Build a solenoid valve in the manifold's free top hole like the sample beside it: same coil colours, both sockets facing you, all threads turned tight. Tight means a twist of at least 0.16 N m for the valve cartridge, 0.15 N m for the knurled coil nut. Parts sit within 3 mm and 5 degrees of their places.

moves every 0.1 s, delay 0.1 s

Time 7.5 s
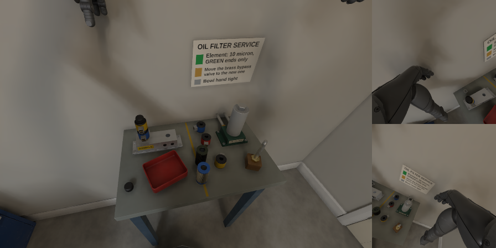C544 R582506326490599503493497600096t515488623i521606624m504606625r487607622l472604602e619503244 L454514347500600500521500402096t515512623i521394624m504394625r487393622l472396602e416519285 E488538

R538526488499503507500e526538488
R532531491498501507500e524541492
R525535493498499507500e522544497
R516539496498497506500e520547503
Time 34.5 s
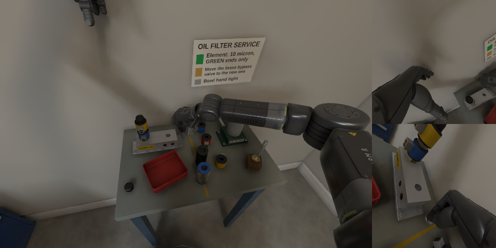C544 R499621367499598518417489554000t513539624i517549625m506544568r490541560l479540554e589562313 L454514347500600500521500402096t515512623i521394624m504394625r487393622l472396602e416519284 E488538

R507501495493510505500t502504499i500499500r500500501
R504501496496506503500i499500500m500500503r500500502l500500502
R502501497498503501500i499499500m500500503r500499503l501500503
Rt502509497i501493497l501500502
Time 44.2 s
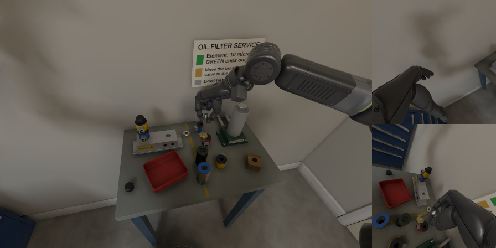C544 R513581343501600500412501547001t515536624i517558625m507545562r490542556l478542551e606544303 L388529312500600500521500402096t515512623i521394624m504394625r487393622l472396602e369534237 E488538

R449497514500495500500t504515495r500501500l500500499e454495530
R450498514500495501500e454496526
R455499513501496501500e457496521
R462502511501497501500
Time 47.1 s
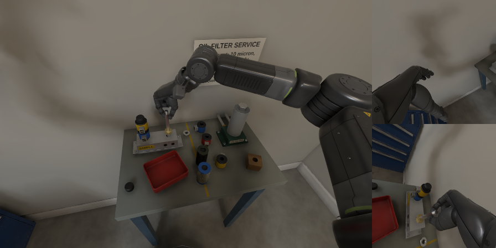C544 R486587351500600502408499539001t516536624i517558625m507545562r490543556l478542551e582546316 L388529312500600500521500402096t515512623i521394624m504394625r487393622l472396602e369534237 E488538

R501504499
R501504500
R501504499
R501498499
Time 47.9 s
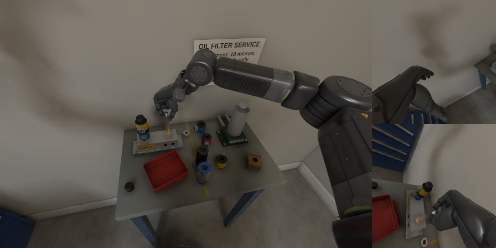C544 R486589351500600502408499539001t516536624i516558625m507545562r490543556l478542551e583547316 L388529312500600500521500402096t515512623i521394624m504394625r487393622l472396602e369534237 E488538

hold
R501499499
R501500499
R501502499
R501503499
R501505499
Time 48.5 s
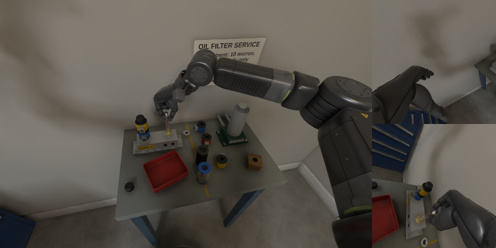C544 R486589351500600502408499539001t516536624i516558625m507545562r490543556l478542551e583547316 L388529312500600500521500402096t515512623i521394624m504394625r487393622l472396602e369534237 E488538

hold
R502498499500500500500
hold
hold
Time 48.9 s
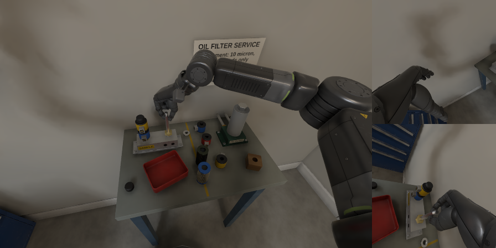C544 R486589351500600502408499539001t516536624i516558625m507545562r490543556l478542551e583547316 L388529312500600500521500402096t515512623i521394624m504394625r487393622l472396602e369534237 E488538

hold
R501499499
hold
R501500500
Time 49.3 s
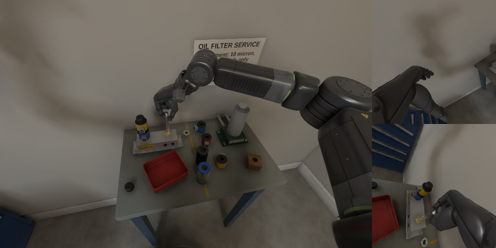C544 R486589351499600502408499539001t516536624i516558625m507545562r490543556l478542551e583547316 L388529312500600500521500402096t515512623i521394624m504394625r487393622l472396602e369534237 E488538

R501501500
R501503499
R501504499
R502505499
R501499500
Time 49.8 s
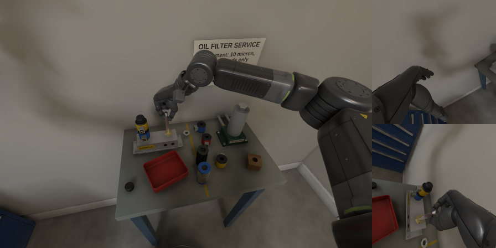C544 R486589351499600502408498539001t515536624i516558625m507545562r490543556l478542551e583548316 L388529312500600500521500402096t515512623i521394624m504394625r487393622l472396602e369534237 E488538

R502498499
hold
hold
R501499499
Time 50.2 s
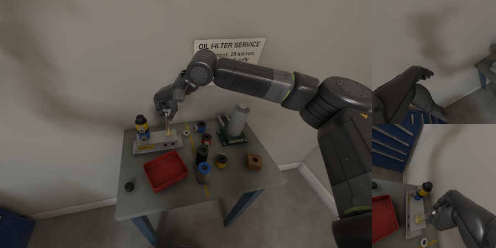C544 R486589351499600502408499539001t515536624i516558625m507545562r490543556l478542551e583547316 L388529312500600500521500402096t515512623i521394624m504394625r487393622l472396602e369534237 E488538

hold
hold
R502500499
R502501499
hold
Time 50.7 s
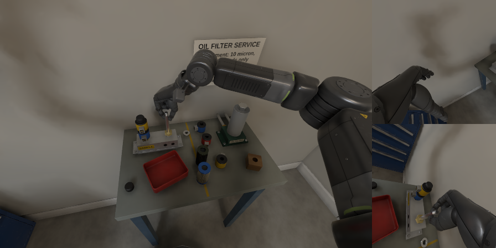C544 R486589351499600502408499539001t515536624i516558625m507545562r490543556l478542551e583547316 L388529312500600500521500402096t515512623i521394624m504394625r487393622l472396602e369534237 E488538

R501501499
hold
R501500499
R502499499
Rt503515495
R501498500
hold
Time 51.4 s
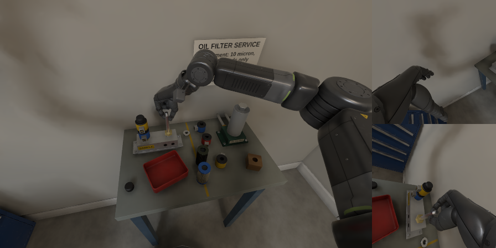C544 R486589351499600502408499539001t516536624i516558625m507545562r490543556l478542551e583548316 L388529312500600500521500402096t515512623i521394624m504394625r487393622l472396602e369534237 E488538

R500498500
R502497500
hold
R502499500
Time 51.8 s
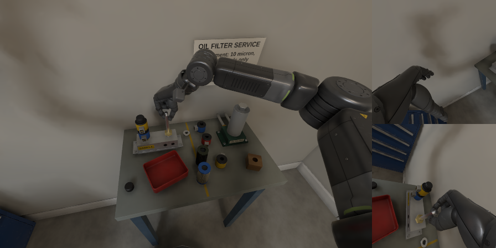C544 R486589351500600502408499539001t516536624i516558625m507545562r490543556l478542551e582547316 L388529312500600500521500402096t515512623i521394624m504394625r487393622l472396602e369534237 E488538

R501501499
R501502499
R502502499
R502502499
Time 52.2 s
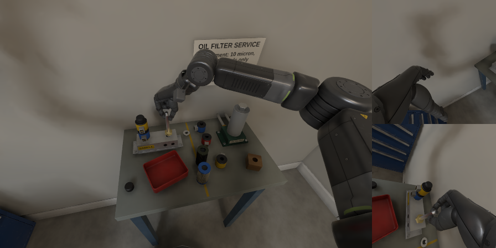C544 R486589351499600502408498539001t516536624i516558625m507545562r490543556l478542551e583548316 L388529312500600500521500402096t515512623i521394624m504394625r487393622l472396602e369534237 E488538

hold
R502501498
R502500497
R502500498
R501499498
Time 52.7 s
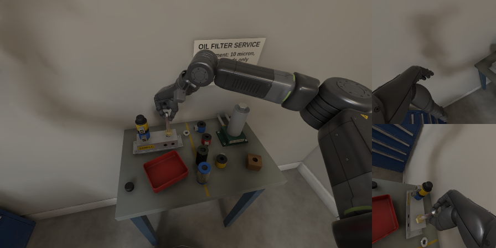C544 R486589351499600502408498539001t516536624i516558625m507545562r490543556l478542551e583548316 L388529312500600500521500402096t515512623i521394624m504394625r487393622l472396602e369534237 E488538

R500499498
R500499499
R499498500
hold
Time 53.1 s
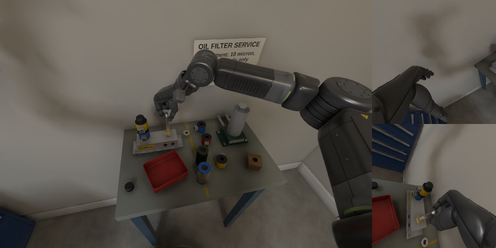C544 R486589351499600502408499539001t516536624i516558625m507545562r490543556l478542551e583548316 L388529312500600500521500402096t515512623i521394624m504394625r487393622l472396602e369534237 E488538

R500499499
R501500499
hold
R501501499
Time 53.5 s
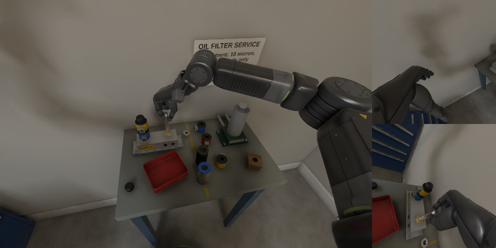C544 R486589351500600502408499539001t516536624i516558625m507545562r490543556l478542551e582548316 L388529312500600500521500402096t515512623i521394624m504394625r487393622l472396602e369534237 E488538

R501501499
R501502499
R502501499
R501502498
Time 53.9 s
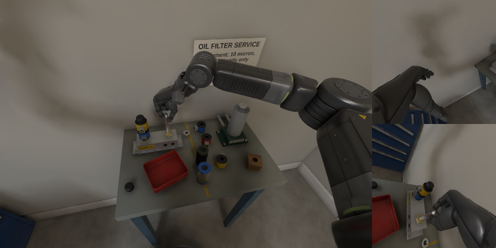C544 R486590351499600502408499539001t516535624i516558625m507545562r490543556l478542551e583548316 L388529312500600500521500402096t515512623i521394624m504394625r487393622l472396602e369534237 E488538

hold
R501503498
R501503499
hold
hold
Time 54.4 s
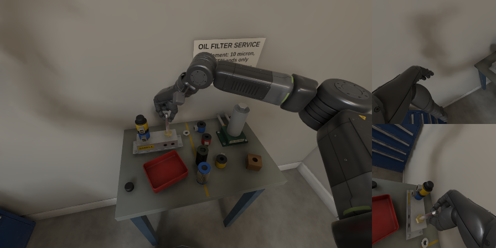C544 R486590351499600502408498539001t516535624i516558625m507545562r490543556l478542551e583549316 L388529312500600500521500402096t515512623i521394624m504394625r487393622l472396602e369534237 E488538

R501503499
hold
R501499499500500500500
hold
R501499499
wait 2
R500499499499505500500
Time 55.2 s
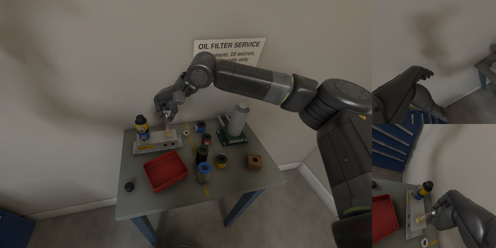C544 R486590351499600502408498539001t516535624i516558625m507545562r490543556l478542551e583549316 L388529312500600500521500402096t515512623i521394624m504394625r487393622l472396602e369534237 E488538

R500499499498511500500
R500499498498522500500t502517494i503483493
R500499498499533500500
R500499498499545499500e484498505
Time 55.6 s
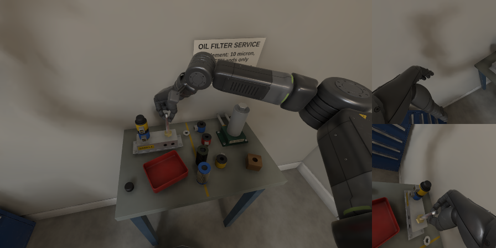C544 R486590351499600500415499552001t515535624i517558625m507545562r490543556l478542551e582547316 L388529312500600500521500402096t515512623i521394624m504394625r487393622l472396602e369534237 E488538

R500499498499554500500
R500499499500559500500
R500499499501561500500t508517494i500484493e453485508
R500499499501562499500e447483506
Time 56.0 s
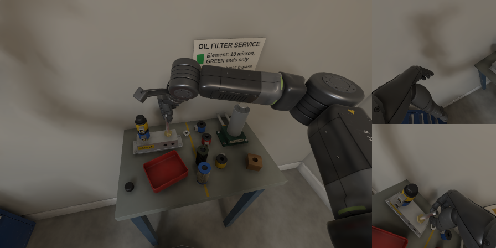C544 R486590351499600499465501594000t512536624i519557625m507545562r490543556l478542551e574546318 L388529312500600500521500402096t515512623i521394624m504394625r487393622l472396602e369534237 E488538

R500499499500562499500t510517495e442484503
R501499499500562499500e441476497
R501499499500562499500e441465490
R501499499500554499500e448468487
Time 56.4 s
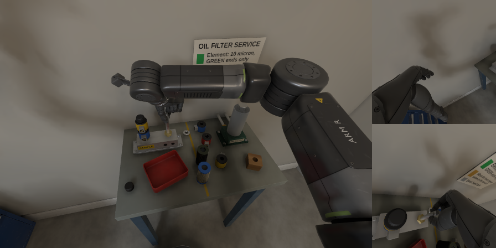C544 R486590351499600499546501589000t513536624i516557625m507545562r490543556l478542551e553539320 L388529312500600500521500402096t515512623i521394624m504394625r487393622l472396602e369534237 E488538

R501499499500543500500t507514495i502487495e459476487
R500499500500513500500t502505499i500495499
R501499500500480500500t499499500i500500499e510485497
R501499500500454500500t499498500i500501500
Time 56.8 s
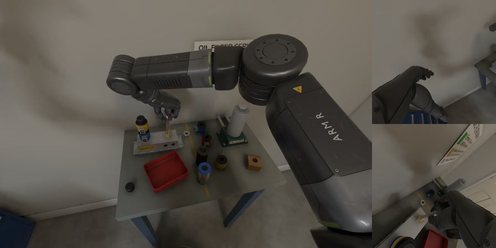C544 R486591351500600500583500556001t514535624i516559626m507545562r490543556l478542551e541528316 L388530312500600500521500402096t515512623i521394624m504394625r487393622l472396602e369535237 E488538

R502499500500443500500t499498500
R501499499500440500500t499498500i500502500e553495501
R501499499500439501500
R501499498500438501500i500501500e555504497
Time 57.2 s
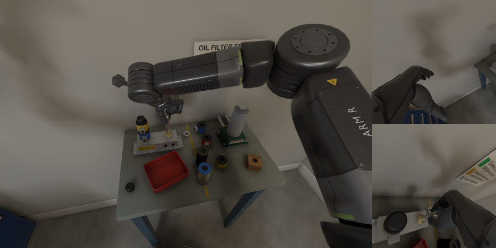C544 R486591351500600500533500594005t514532625i516560625m507545562r490543556l478542551e555525316 L388530312500600500521500402096t515512623i521394624m504394625r487393622l472396602e369535237 E488538

R501498499500439501500t502504500i500499501m500499512r500497510l501498509
R502498499500443500500t502507500i500497501e543511495
R502499500500449501500i500495500e532513496
R501498500500454501500t501502499i500497499
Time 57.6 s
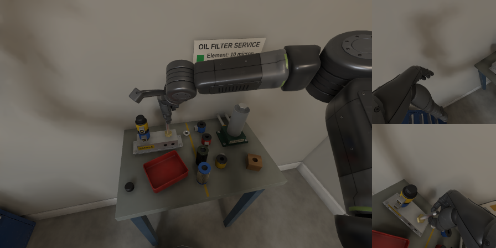C544 R486591351501600500454501589002t515534625i516560626m507543571r490540563l479539557e574528315 L388529312500600500521500402096t515512623i521394624m504394625r487393622l472396602e369534237 E488538

R501499500500456501500t500508497i501490497m500500499r500500499
R501499501500463501500t500515494i503485494m500500497r500500497l500500497
R501499501500490501500t500518493i503482493l501500497e503503500
R501499500500519501500t499518493m500500497r500500497
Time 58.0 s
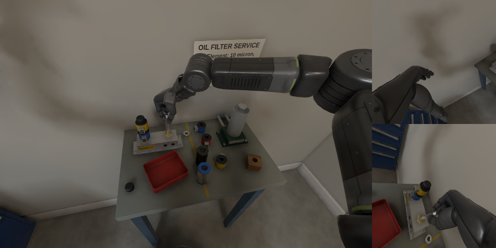C544 R485591351500600500412500548001t517535625i516558626m507544573r490540565l479540559e581535315 L388530312500600500521500402096t515512623i521394624m504394625r487393622l472396602e369535237 E488538

R501498500500538500500m500500497r500500497l501501498e487469495
R501498500500543500500m500500497l500500498
R502498501500545500500t500513496i502489496m500500497r500500497l500500498
R502499501500551500500t501508498i501493498m500500497r500500497l500500498e463481501
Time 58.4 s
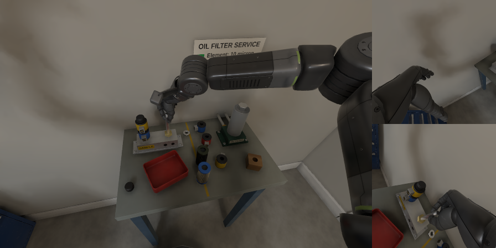C544 R485590350500600500436500576000t514536624i516557625m507544569r490540561l479540555e577526314 L388529312500600500521500402096t515512623i521394624m504394625r487393622l472396602e369534237 E488538

R502498501500558500500m500500497l500501498
R502498500500561500500t502511497i501491497m500500497r500501498l500501498e445487501
R502499500500562500500t502510497i501493498m500500497l500501498
R503499499500562499500m500501498e442501499
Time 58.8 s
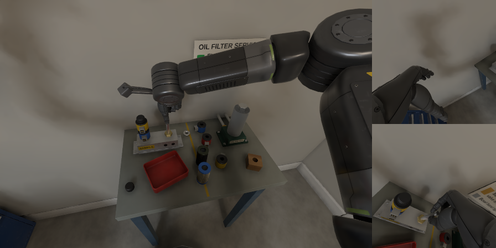C544 R486590351499600499513501599001t514535625i516557625m507544565r490541558l479541553e556520314 L388529312500600500521500402096t515512623i521394624m504394625r487393622l472396602e369534237 E488538

R503499499500561499500r500501499
R502498499500556499500e452509496
R502498498500548500500
R502498498500530500500
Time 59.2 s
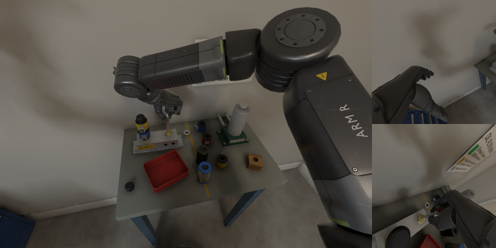C544 R486590351499600500575501566001t514535625i516558626m507545564r490541557l478541552e541521313 L388529311500600500521500402096t515512623i521394624m504394625r487393622l472396602e370534237 E488538

hold
Rt502511497i501491497r499501499
Rt502513496i501490496
Rt502515495i501488495m500500499
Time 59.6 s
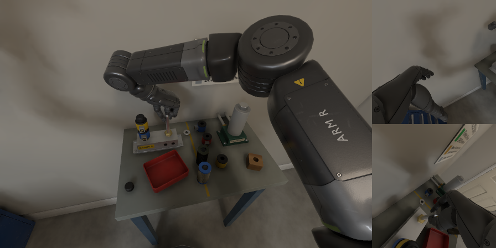C544 R486590350499600500590501544001t514535625i516558626m507545564r490542557l478541552e536523313 L389529311500600500521500402096t515512623i521394624m504394625r487393622l472396602e370534237 E488538

R501499499500500500500t502516495
Rr500501499l500501499
Ri502488496
hold
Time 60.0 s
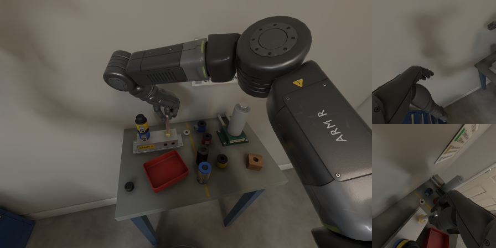C544 R486590351500600500590500543001t514536624i516558625m507545563r490542556l478541551e535524313 L389529311500600500521500402096t515512623i521394624m504394625r487393622l472396602e370534237 E488538

R502498498500492500500t501509497i501492497
R502498498500476500500t500501500i500498500
R502498498500459500500t500499500i500501500l500499501
R502498499500446500500t499498500i500501500e541486501
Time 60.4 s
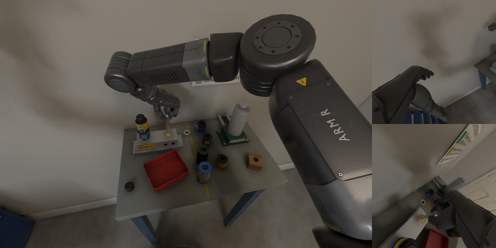C544 R486590350500600500585500553001t514535625i516558626m507545563r490543555l478542551e538522313 L389529311500600500521500402096t515512623i521394624m504394625r487393622l472396602e370534237 E488538

R502499499500440500500t499498499i500502499
R501499499500437501500t499498499i499502499e555496501
R500499499500437501500
R500499498500437501500t500499500i500501500e558509499
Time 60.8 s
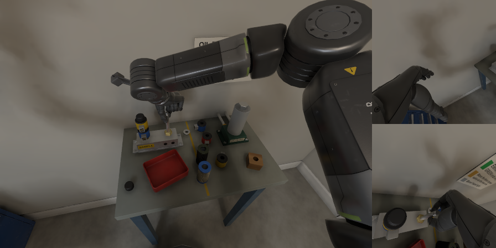C545 R486589351500600499526501597005t514532624i516560625m507545563r490543556l478541551e555518314 L389528311500600500521500402096t515512623i521394624m504394625r487393622l472396602e369534237 E488538

R501499498501440501500t501505500i500497500m499499512r500497511l501498508
R501498498501445501500t501505500e540510496
R501499498501450501500
R500498499501454501500t501501500i500499500m500500503
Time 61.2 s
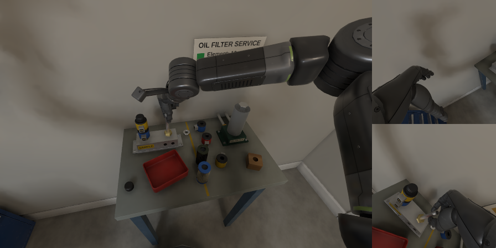C544 R486590350501600499450501587003t514534624i516560625m506543571r490540564l478539557e574523313 L388528311500600500521500402096t515512623i521394624m504394625r487393622l472396602e369534237 E488538

R500499499500457501500t501507498i501494498m500500499r500500499l501500500
R501498500500468501500t501513496i502487496m500500497r500500497l501500497
R501498500501496501500t501517494i503485494
R501498500501524501500m500500497r500500497
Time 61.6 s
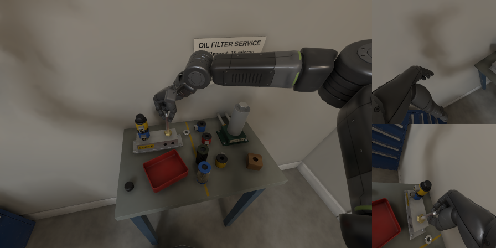C544 R486590350500600499412501547001t516535624i516558625m506544573r490540565l479539558e580531314 L388529311500600500521500402096t515512623i521394624m504394625r487393622l472396602e369534237 E488538

R501498499501540500500t499517494i502485495m500500497r500500497l501501498e488482498
R501498499500543500500t500515495i502487496m500500497l501501498
R501498500500546500500t501509497i500493498m500500497r500500497l500501498
R502499501500552500500t503507498i501494498m500500497r500500497l500500498e463481501
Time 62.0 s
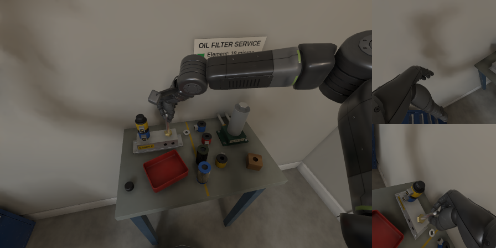C544 R486590350500600500438500579000t513536624i516558625m506544569r490540561l479540555e577526314 L388529311500600500521500402096t515512623i521394624m504394625r487393622l472396602e369534237 E488538

R502499500500558500500i500495498m500500497l500500498
R501499500500561500500t503508498m500500497r500501498l500501498
R501499499500562500500t503510497i501494498m500500497r500501498e442495500
R501498499500562500500t503512496i501492497l500501499
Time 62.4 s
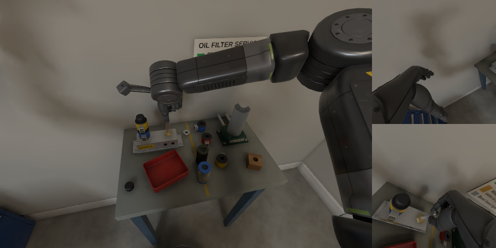C544 R486590351500600499507501600001t514534624i516558625m506544566r490540559l479541553e561520314 L388529311500600500521500402096t515512623i521394624m504394625r487393622l472396602e369534237 E488538

R501498499500560499500t503514496i501490497m500501498r500501499l500501499
R501499499500555499500t504515495i501489496r500501499e452513498
R501498499500540500500t503510497i501492497
R501498499500506500500t501502499i501498499m500499501r500499500l500499500
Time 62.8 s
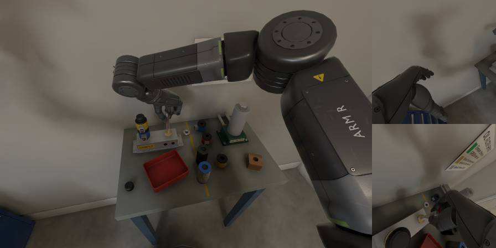C544 R486590350500600500577500564001t513535624i516558625m506545563r490541557l478542551e541522314 L388529311500600500521500402096t515512623i521394624m504394625r487393622l472396602e370534237 E488538

R501498499500473500500t500499500i501500500
R502498499500450500500t500498500i500501500e538487501
R502499499500441501500t500498500i500502500
R502499499500439500500e554493500
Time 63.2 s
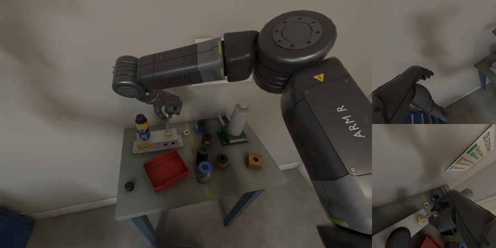C544 R486590351500600500563500578003t513533624i517559625m506544564r490540557l478541551e545521314 L389528311500600500521500402096t515512623i521394624m504394625r487393622l472396602e370534237 E488538

R501499499500438500500
R500499499500439500500i499500500e556509499
R501501499499440501500t502504500i499498500m500500510r500500509l501498508
R501499499500446501500t502505500i500496500e540513497
